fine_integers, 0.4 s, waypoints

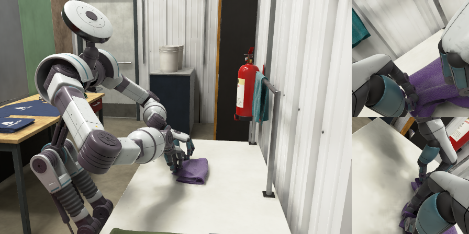R 522 -2 821, 14 7 -99, 27 96 10, 2, tips 23 51 150, 29 74 153, 6 73 153. L 562 137 842, 27 1 -96, -96 -1 -27, 0, tips 22 -56 151, 33 -65 154, 6 -65 152. Base. Camera 739 -1475 1502, -14 96 -26, 99 15 0
52183,-193,82112,4139,29768,1309,194,2257,5073,14964,2921,7360,15339,634,7254,15280,56193,13661,84152,-20883,20560,-2833,0,2217,-5554,15065,3289,-6466,15360,557,-6472,15247,0,0,0

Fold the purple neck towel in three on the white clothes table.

52363,335,82026,4147,29668,1834,29,2556,7348,14074,2932,5420,14652,619,6350,14994,56208,13664,84114,-20881,20562,-2823,0,2559,-7985,13894,2908,-4713,14525,641,-5718,14867,0,0,-1
